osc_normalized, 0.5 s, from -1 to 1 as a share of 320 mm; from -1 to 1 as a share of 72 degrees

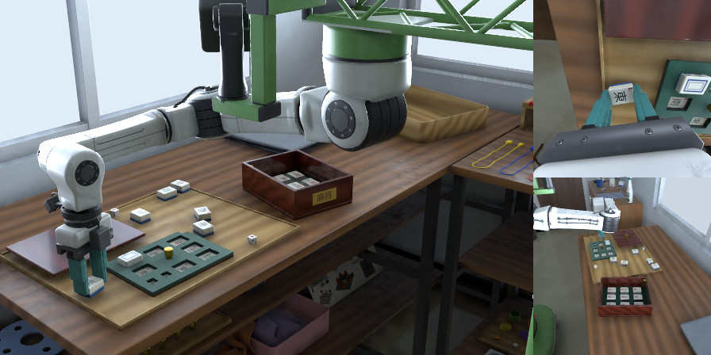R 698 321 35, 0 0 -100, 22 -98 0, 39. Base. Camera -253 926 675, 60 -70 -38, -76 -65 -1

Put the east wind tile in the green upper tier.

[-0.096, -0.231, 0.138, -0.003, 0.000, -0.096, 0.40, 0.000, 0.000, 0.000]
